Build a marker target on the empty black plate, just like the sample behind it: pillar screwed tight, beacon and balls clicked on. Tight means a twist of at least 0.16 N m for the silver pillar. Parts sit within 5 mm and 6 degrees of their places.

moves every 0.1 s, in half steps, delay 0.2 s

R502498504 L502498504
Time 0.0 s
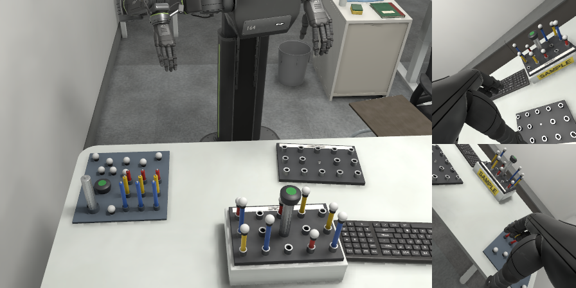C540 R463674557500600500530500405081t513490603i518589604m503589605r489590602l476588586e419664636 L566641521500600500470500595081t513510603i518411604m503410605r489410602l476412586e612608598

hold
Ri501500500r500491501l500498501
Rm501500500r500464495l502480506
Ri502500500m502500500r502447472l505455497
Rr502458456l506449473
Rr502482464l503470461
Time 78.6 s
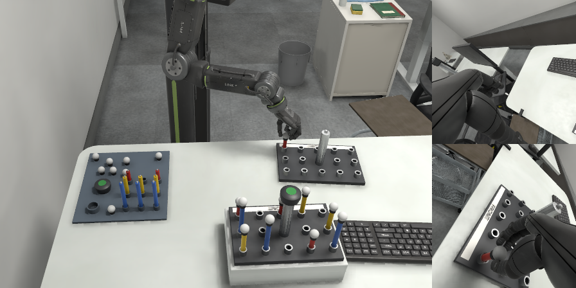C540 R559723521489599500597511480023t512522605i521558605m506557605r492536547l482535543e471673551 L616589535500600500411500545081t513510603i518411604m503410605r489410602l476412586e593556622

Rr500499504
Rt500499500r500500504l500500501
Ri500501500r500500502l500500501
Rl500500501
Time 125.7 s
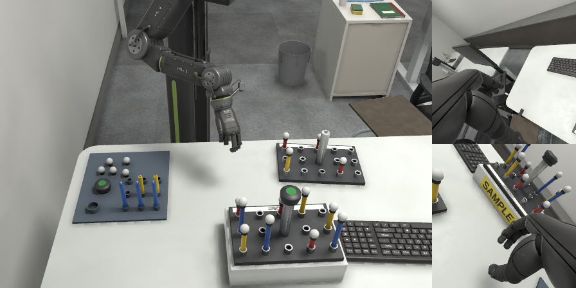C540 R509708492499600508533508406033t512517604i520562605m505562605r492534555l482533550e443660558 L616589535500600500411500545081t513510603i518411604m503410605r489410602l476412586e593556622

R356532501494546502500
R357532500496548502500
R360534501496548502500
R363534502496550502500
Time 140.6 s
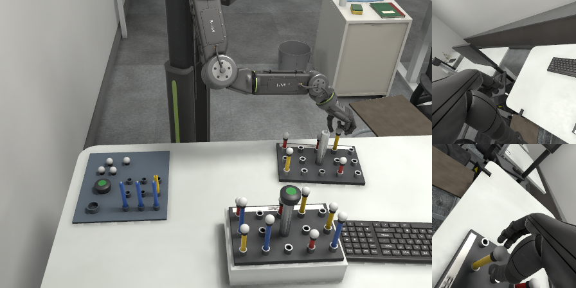C540 R601716519504600498598495480033t512517604i520563606m505562605r492533554l482533549e502660515 L616589535500600500411500545081t513510603i518411604m503410605r489410602l476412586e593556622

R488432496502512499500
R460424486506524498500
R427430476510534498500
R398448466512542497500
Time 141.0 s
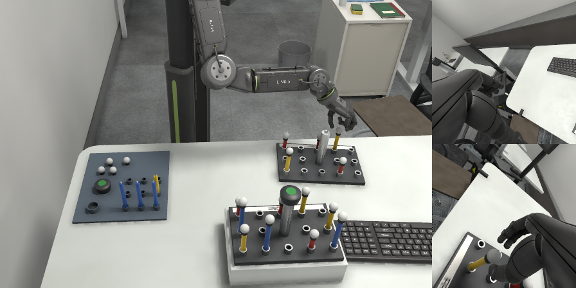C540 R600710519504600498597495478033t512516604i520563606m505562605r492533555l482533549e501659514 L616589535500600500411500545081t513510603i518411604m503410605r489410602l476412586e593556622

R378464461512546497500
R369480460511546495500
R363490461509546496500
R361498462509544496500e375458491
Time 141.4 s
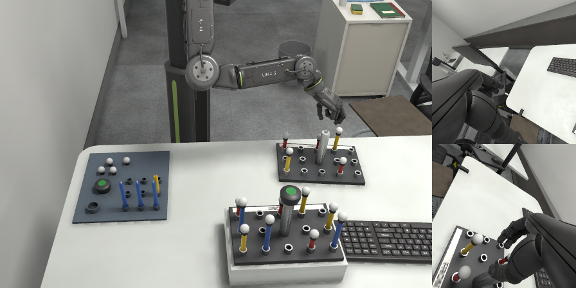C540 R587700514506600503591495458033t512516604i520563606m505562605r492533555l482533549e488658510 L616589535500600500411500545081t513510603i518411604m503410605r489410602l476412586e593556622

R358504465507542497500
R358508469507538497500
R357510472506536498500
R358512474504534498500
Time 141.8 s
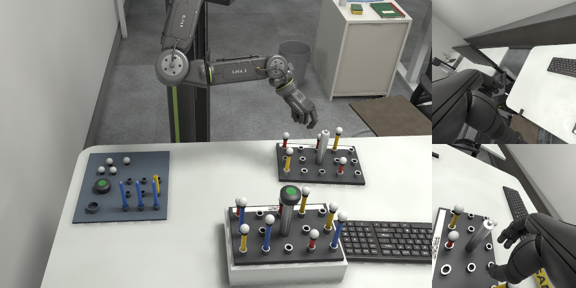C540 R565699508510599506577496437033t512516604i520563606m505562605r492533555l482533549e467652509 L616589535500600500411500545081t513510603i518411604m503410605r489410602l476412586e593556622

R359516478504532498500
R358518480504530498500
R357520483502528499500
R356522485500526500500e406434556
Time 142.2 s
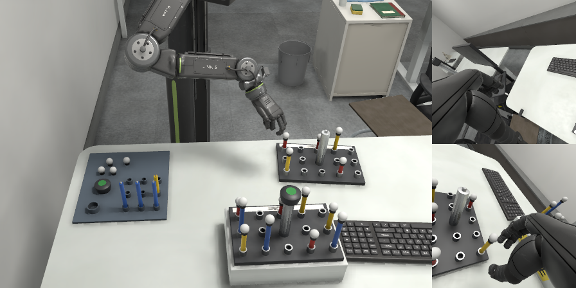C540 R542701503514599507564497423033t512516604i520563606m505562605r492533555l482533549e447641511 L615589535500600500411500545081t513510603i518411604m503410605r489410602l476412586e593556622

R354524486501522502500e415440567
R355524488501520502500e417446583
R354526493499518503500e420482638
R353526495499516503500e433516696
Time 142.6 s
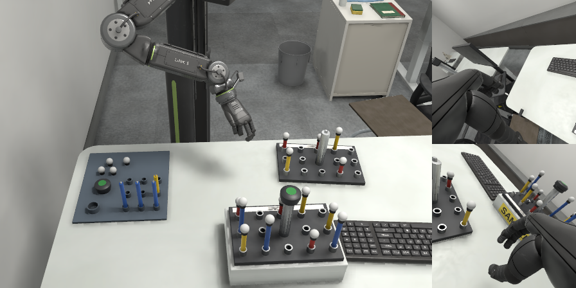C540 R520705500516598507552498415033t512516604i520563606m505562605r492533555l482533549e432630519 L616589535500600500411500545081t513510603i518411604m503410605r489410602l476412586e593556622

R355526499497514503500e457538723
R356526501497512503500e484538710
R357528504496510506500e505530677
R358530506496508506500e515520643
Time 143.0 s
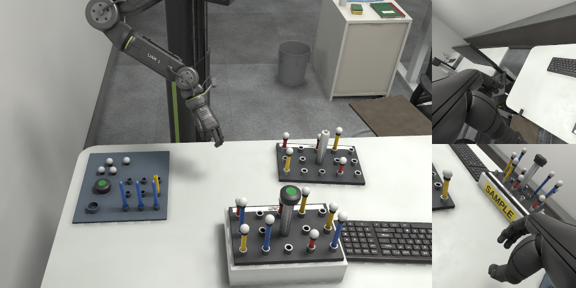C540 R497709498515599507544499410033t512516604i520563606m505562605r492533555l482533549e420630545 L615589535500600500411500545081t513510603i518411604m503410605r489410602l476412586e593556622

R360532507497504508500e520514613
R360534512497502508500e520510587
R361534514495500509500e518506566
R362536517495498509500e513504547
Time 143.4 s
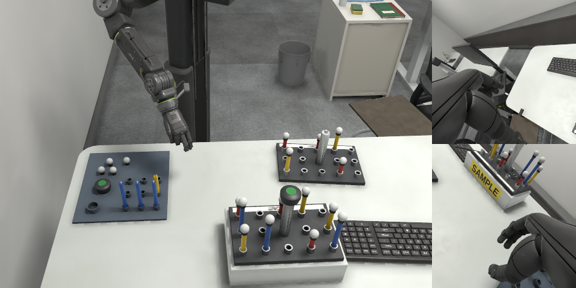C540 R471715499512599505540499408033t512516604i520563606m505562605r492533555l482533549e422633573 L616589535500600500411500545081t513510603i518411604m503410605r489410602l476412586e593556622

R363536519496494510500e510504530
R366540522496492512500e509508518
R369542523495490513500e514520514
R382548522495488513500
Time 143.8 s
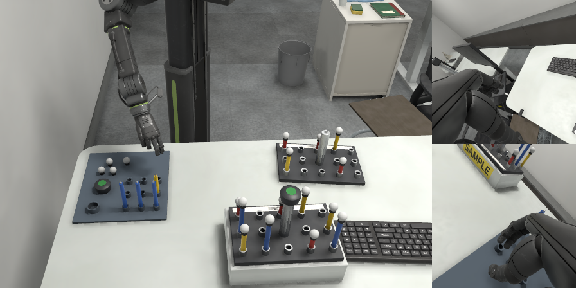C540 R452720501508600503541500409033t512516604i520563606m505562605r492533555l482533549e423634579 L615589535500600500411500545081t513510603i518411604m503410605r489410602l476412586e593556622

R402548519494488511500
R436536513
R467520509
hold
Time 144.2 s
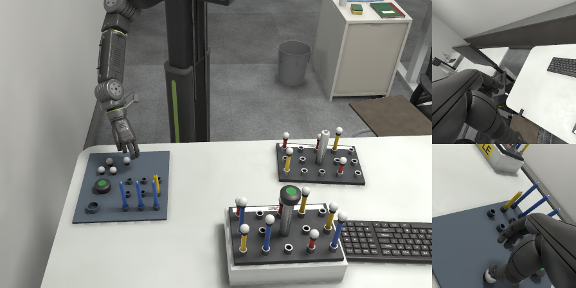C540 R432728504502600501546500411033t512516604i520563606m505562605r492533555l482533549e426638580 L615589535500600500411500545081t513510603i518411604m503410605r489410602l476412586e593556622

hold
hold
hold
R501518502
R502536504t500502501i500496500m500497500
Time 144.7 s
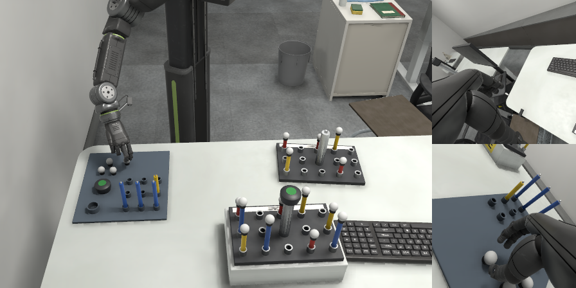C540 R428730505500600500548500412033t512516604i520563606m505562605r492533555l482533549e428641580 L615589535500600500411500545081t513510603i518411604m503410605r489410602l476412586e593556622

R502538504t500507501i500490500m500492500
R500528504t500511500i500487500m500488500
R499514503499500503500t500511500i499493500m500490500
Rt500505500i499495500
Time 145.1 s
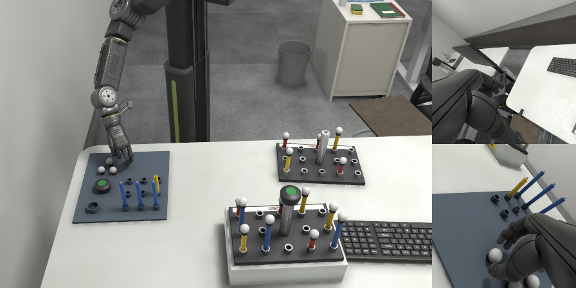C540 R428735505500600500548500412027t512519605i520558606m505559605r492533555l482533549e430644579 L615589535500600500411500545081t513510603i518411604m503410605r489410602l476412586e593556622

Rt501504499i499496499m500498499
R499502503500500500500t501510496i499493497m500496497r500501498l501500499
Rt502516494i499491496m500493496r500500497l501500498
R502498499
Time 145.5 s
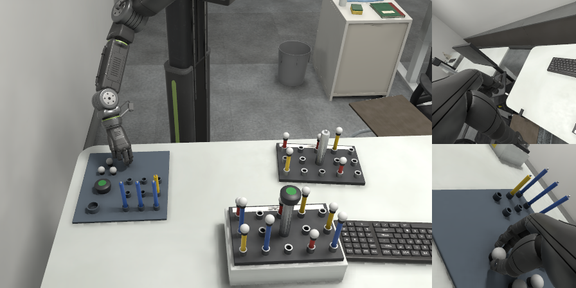C540 R428736505499600500548500412016t512523605i520552606m505553606r492533555l482533549e431645579 L616589536500600500411500545081t513510603i518411604m503410605r489410602l476412586e593556622

R515478483500496500500r500500498l500500498
R531454466500494500500t501513496i498493498m499495498r500500498l500500498
R552436442500490500500t501510497i498495499m499496499r500500498
R565428426500488500500r500500498l500501498e453448444
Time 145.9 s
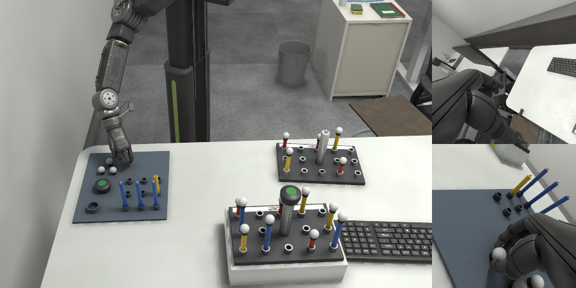C540 R428736504500600500548500412014t512524604i521551605m506552605r492534552l482533547e430645578 L615589535500600500411500545081t513510603i518411604m503410605r489410602l476412586e593556622

R577428414499486498500t501512497i499493498m500495498r500500498e465462435
R581430408499486498500t502514496m500494497r500500498l500501498e486490439
R584432405499486498500t501512497m500495498r500501498e509524449
R582436406500486500500t501510497i499494498l500501498e528550452
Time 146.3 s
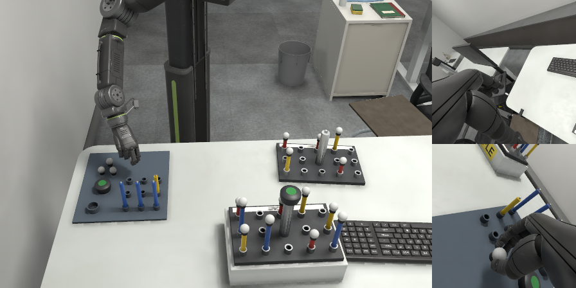C540 R438725493499600500553501416015t512524604i520551606m505552605r492534550l482534545e423637571 L615589535500600500411500545081t513510603i518411604m503410605r489410602l476412586e593556622

R578446410500488500500e533554448
R567460421500490500500t501511497r500501499e528542441
R545474447i499495498
R524486473
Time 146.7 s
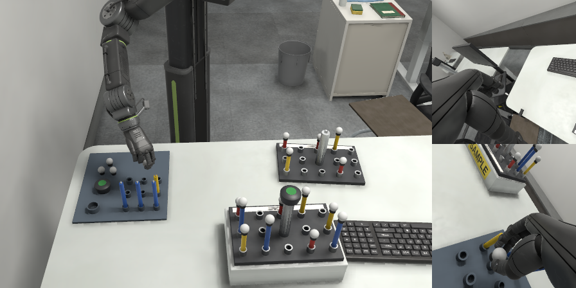C540 R451715478500600500560500420015t512524604i520551605m505552605r492534548l482535543e426643563 L616589535500600500411500545081t513510603i518411604m503410605r489410602l476412586e593556622

hold
hold
hold
hold
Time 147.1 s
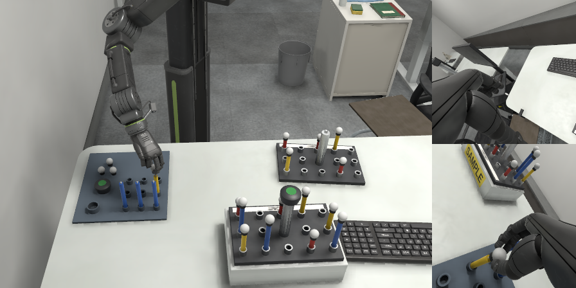C540 R457712471500600501562501422015t512524604i520551605m505552605r492535547l482535543e428645557 L616589535500600500411500545081t513510603i518411604m503410605r489410602l476412586e593556622

R501506502
R501514502
R501518502
R499520503
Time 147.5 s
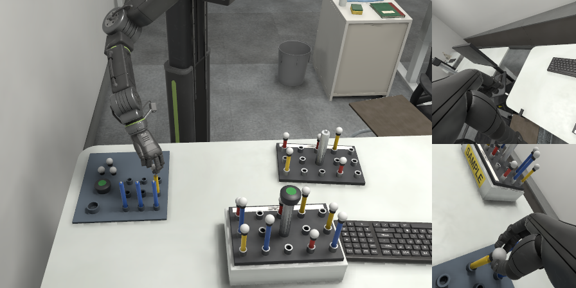C540 R457712471500600500562500422015t512524604i520551605m505552605r492535547l482535543e428646557 L616589535500600500411500545081t513510603i518411604m503410605r489410602l476412586e593556622

R499518503
R501514502
hold
hold
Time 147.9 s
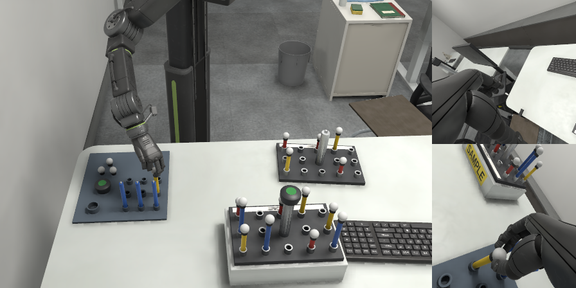C540 R457716471500600500562500422015t512524604i520551605m505552605r492535547l482535543e429647556 L616589535500600500411500545081t513510603i518411604m503410605r489410602l476412586e593556622

R499494503t502512497r499501500
R499480503t502514496i499494498m500494498
R498456501t503515495i499493498e490488508
R499438503t502511497i499495499m500495498e495496515
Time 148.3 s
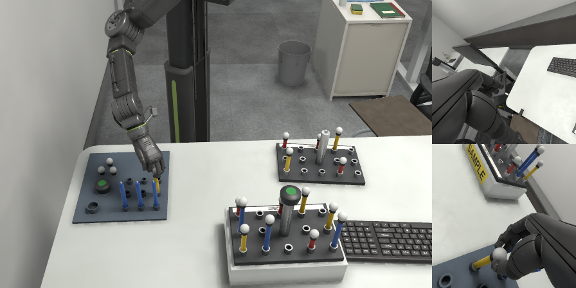C540 R457716471500600500562500422015t512524604i520551605m505552605r492535547l482535543e430647556 L616589536500600500411500545081t513510603i518411604m503410605r489410602l476412586e593556622

R499446503t502510498m499495498e502502514
R500466504i498494498
Rt501512497i498493498m499494498
Rt501510497i499495498m500495498
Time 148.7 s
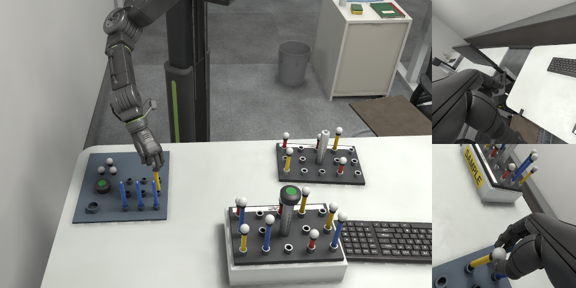C540 R457709471500600500562500422015t513524604i521551606m505553605r491536547l482535542e429646558 L616589535500600500411500545081t513510603i518411604m503410605r489410602l476412586e593556622

hold
Rt501511497
R499498503
R515492500500498500500
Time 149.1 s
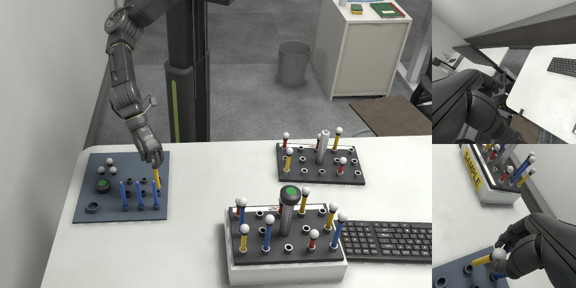C540 R457707471500600500562500422015t513524604i520551605m505552605r491536547l482535542e429647559 L616589535500600500411500545081t513510603i518411604m503410605r489410602l476412586e593556622

R545482499500494500500
R580474495500492500500
R609470497501490502500
R626468496501488502500
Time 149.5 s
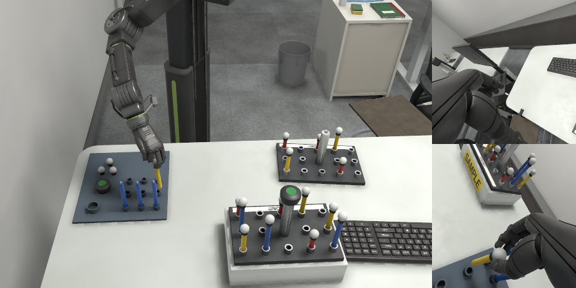C540 R460706471500600500563500422015t513524604i520551605m505552605r491536547l482535543e429647558 L616589536500600500411500545081t513510603i518411604m503410605r489410602l476412586e593556622

R634470499501488502500t501513496i499494498
R637470502500488500500t501514495i499493498m500494497
R638470504500488500500t501515495m500493497
R637472509500486500500
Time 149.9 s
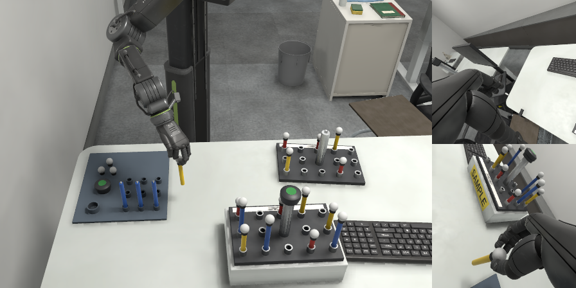C540 R478702470498600501568502426015t512524604i520551605m505552605r491536547l482535542e432649552 L616589535500600500411500545081t513510603i518411604m503410605r489410602l476412586e593556622

R638472510500486500500t501514496
R637474513500486500500
R638474515501488502500e568534440
R638476519501488502500
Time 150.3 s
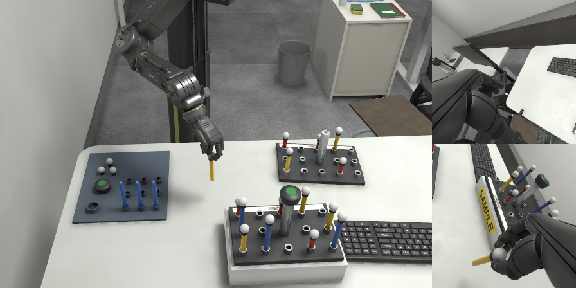C540 R501698470498600501573502431014t512525604i521550605m505552605r491536547l482535542e439654544 L616589535500600500411500545081t513510603i518411604m503410605r489410602l476412586e593556622

R636476522501488502500
R638476526500488500500e573516431
R637478528500488500500e570502422
R636480531500488500500e568488412
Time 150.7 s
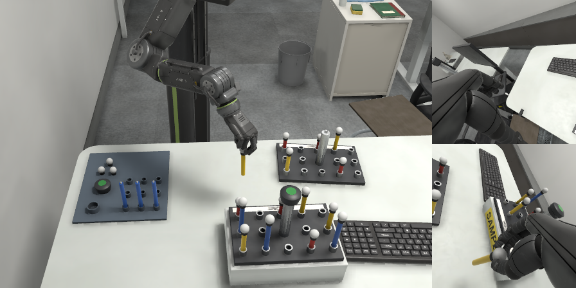C540 R523695473496600502577504436014t512525604i521550605m505552605r491536547l482535542e450660534 L616589535500600500411500545081t513510603i518411604m503410605r489410602l476412586e593556622

R635482534502486499500e571480410
R633484539502486499500e581478417
R631486541502486499500e591478426
R633486545500488500500e600480438
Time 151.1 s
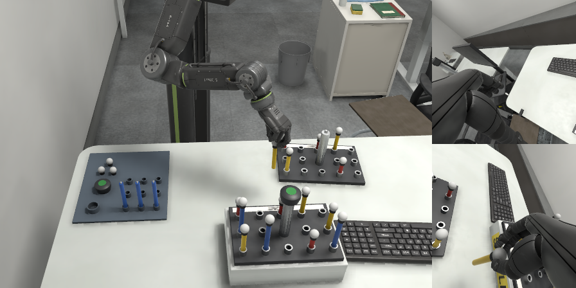C540 R549691478495600502582505443014t512525604i521550605m505552605r491536547l482535542e465658517 L616589535500600500411500545081t513510603i518411604m503410605r489410602l476412586e593556622

R631488546500488500500e608486454
R630492548500488500500e618498476
R630494553502486499500
R631498557502486499500
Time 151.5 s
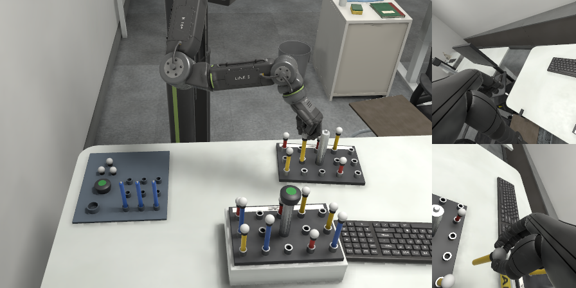C540 R567690483494600501585506448014t512525604i521550605m505552605r491536547l482535542e477656510 L616589535500600500411500545081t513510603i518411604m503410605r489410602l476412586e593556622

R631500561500486500500
R630506564500486500500
R629514566500486500500
R620530566500486500500
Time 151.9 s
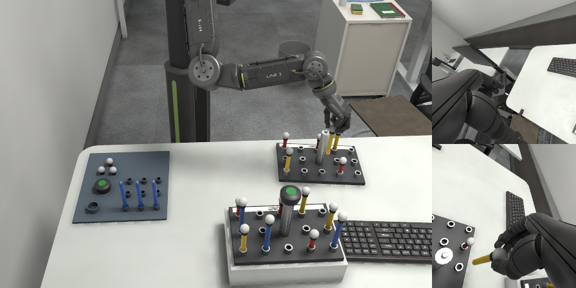C540 R591690492493600502589507455014t512525604i521550605m505552605r491536547l482535542e502657512 L616589535500600500411500545081t513510603i518411604m503410605r489410602l476412586e593556622

R607552562500486500500
R583574550
R550590533499492498500
R521582520
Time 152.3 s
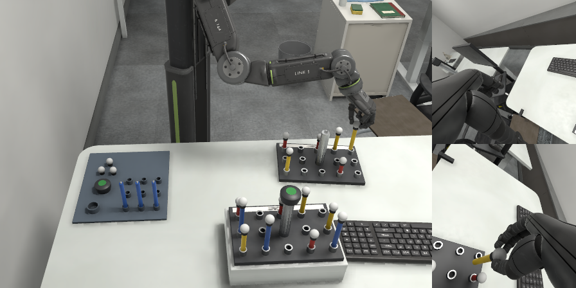C540 R608694500491600501591508460014t512525604i521550605m505552605r491536547l482535542e516657517 L616589535500600500411500545081t513510603i518411604m503410605r489410602l476412586e593556622

R505554511t503514496
hold
Rt502512497i498495499m499494498
Rt501510498i499496499m499495498
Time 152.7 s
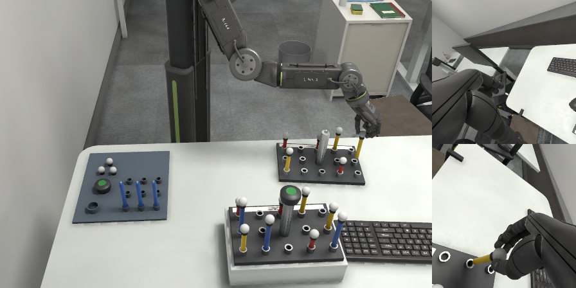C540 R615707504492600501593508464014t512525604i521550605m505552605r491536547l482535542e522657522 L616589535500600500411500545081t513510603i518411604m503410605r489410602l476412586e593556622

R499500503
Ri499495498m500495498
hold
hold
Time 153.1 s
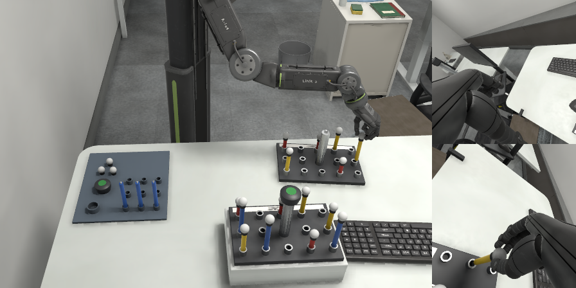C540 R614708505492600501593508464014t513525605i521551606m504552605r491536547l482535543e522658522 L616589535500600500411500545081t513510603i518411604m503410605r489410602l476412586e593556622

hold
R494502507
R491504510
R491506510
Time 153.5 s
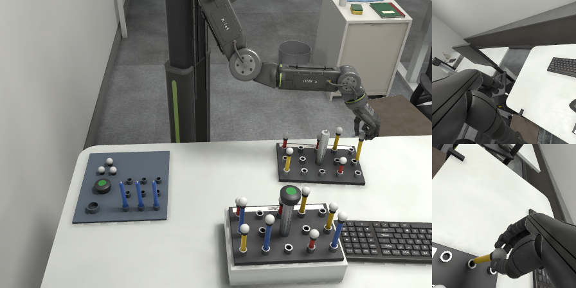C540 R614708505492600501593508464014t513524605i520551605m505552605r491536547l482535542e522658522 L616589535500600500411500545081t513510603i518411604m503410605r489410602l476412586e593556622

R494508507
R497514503t500510497
R499520503
R499516503
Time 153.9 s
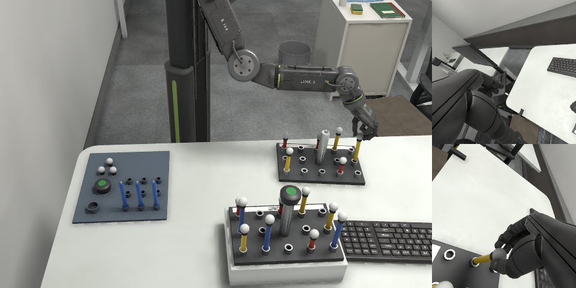C540 R613710506492600501593508464014t513524605i520551605m505552605r491536547l482535542e520659523 L616589535500600500411500545081t513510603i518411604m503410605r489410602l476412586e593556622

hold
hold
hold
hold
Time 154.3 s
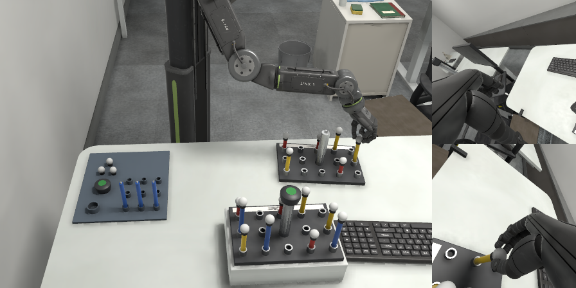C540 R614712506492600501593508464014t512524604i520551605m505552605r491536547l482535542e521659523 L616589535500600500411500545081t513510603i518411604m503410605r489410602l476412586e593556622

R504508498504500505500
R509518494508500510500t500508498i499497499m500496499
R509516494t500503500i500499500m500499500
Rt500499500i500501500m500501500
Rt500499500i500501500m500501500
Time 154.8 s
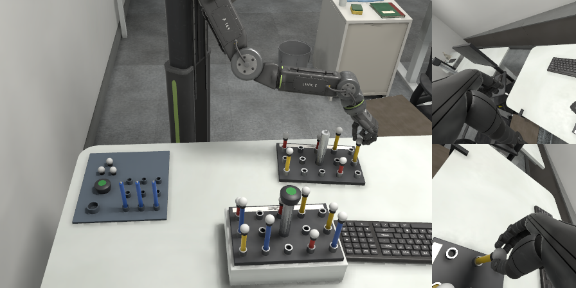C540 R614714505489599503593511464015t512524604i520551605m505553605r491536547l482535543e523658524 L616589535500600500411500545081t513510603i518411604m503410605r489410602l476412586e593556622

Rt500498500i500502500m500502500
Rt500498500i500503500m500503500
Rt500495500i500507500m500506500r500499501l500499501
Rt500494500i500509500m500507500r500499504l501498502
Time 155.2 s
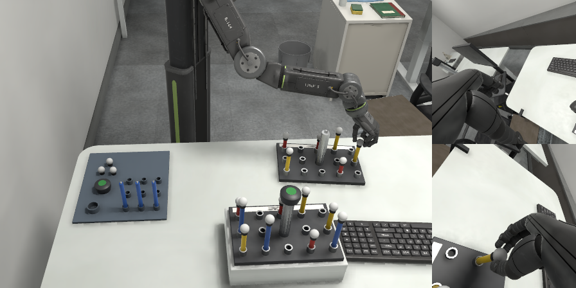C540 R615715505488599505592513464020t512522605i520553605m505555605r491536547l482535542e525657524 L616589535500600500411500545081t513510603i518411604m503410605r489410602l476412586e593556622

Rr500499503l500499503
Rr500499505l501498504
Rl500499505
Rr500499504
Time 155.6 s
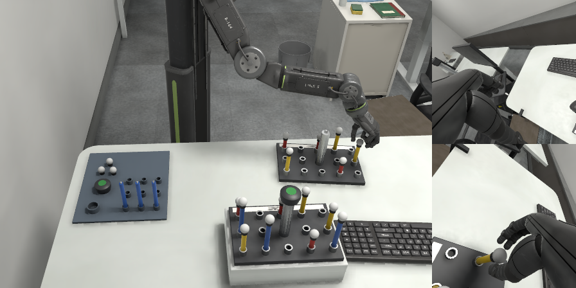C540 R615715505488599505592513464032t512516605i520562606m505562605r491535550l482534545e525657524 L616589535500600500411500545081t513510603i518411604m503410605r489410602l476412586e593556622

Rr500500502
hold
R499496503r500500501
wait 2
R498490501
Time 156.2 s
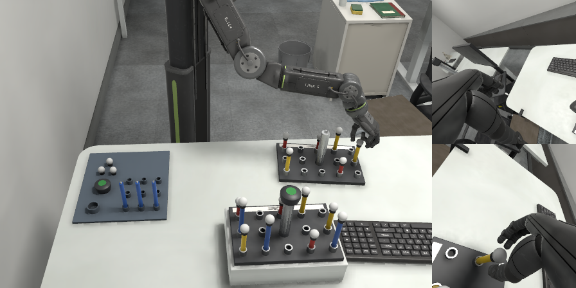C540 R615715505488599505592513464034t512516605i520562606m505562605r491534555l482533550e525657524 L616589535500600500411500545081t513510603i518411604m503410605r489410602l476412586e593556622

R496478502
R496452502
R488430498500502500500
R457440479500512500500
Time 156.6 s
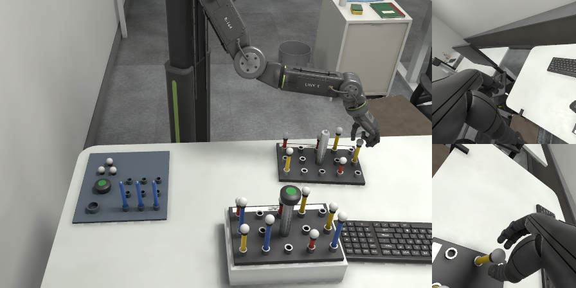C540 R615714505488599504592513464034t512516605i520562606m505562605r491534556l482533550e525657524 L616589535500600500411500545081t513510603i518411604m503410605r489410602l476412586e593556622

R420464457500522500500
R390490443499530498500m501500500
R375504437499534498500
R369510439499534498500
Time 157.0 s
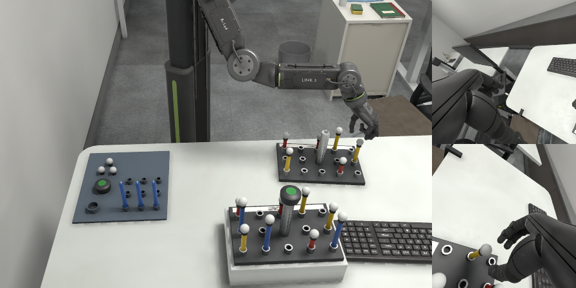C540 R610705502489599505590512459034t512516605i520562606m505562605r491534556l482533550e518658520 L616589536500600500411500545081t513510603i518411604m503410605r489410602l476412586e593556622

R366512442499536498500
R366512447497536499500
R365514449497536499500e385498489
R364514452498536501500
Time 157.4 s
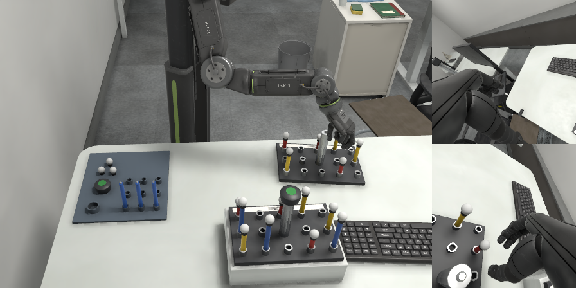C540 R590706492491599507581511443034t512516605i520562606m506562605r491534556l482533550e500661516 L615589535500600500411500545081t513510603i518411604m503410605r489410602l476412586e593556622

R363514455498534501500
R362514457498534501500
R359516462497534499500
R359516467497536499500
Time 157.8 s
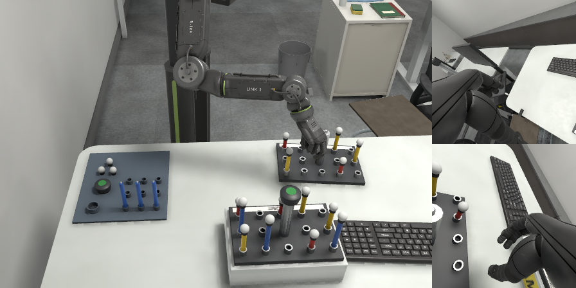C540 R565708483494600507567509426034t512516605i520562606m506562605r491534556l482533550e476660515 L616589535500600500411500545081t513510603i518411604m503410605r489410602l476412586e593556622

R359516471497536499500
R358516476498536501500
R357518478496536502500
R355518484496536502500
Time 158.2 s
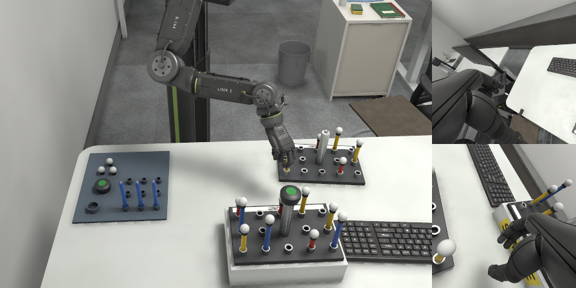C540 R546711478496600507554508416034t512516605i520562606m506562605r491534556l482533550e463658518 L616589535500600500411500545081t513510603i518411604m503410605r489410602l476412586e593556622

R355518488496536502500
R354518493496536502500
R353518495496536502500
R354520501496536502500e433474568
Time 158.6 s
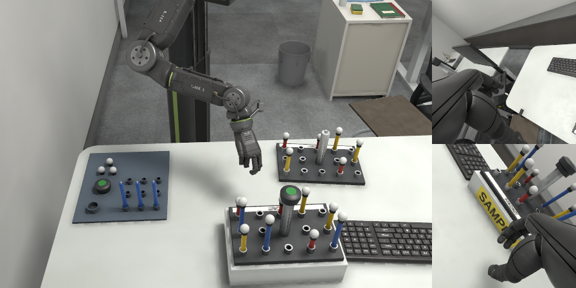C540 R523714474498600507536507407034t512516605i520562606m506562605r491534556l482533550e448654526 L616589535500600500411500545081t513510603i518411604m503410605r489410602l476412586e593556622

R353520506496536500500e440472570
R355520510496536502500e445474572
R354518512496536502500
R356518518496536502500
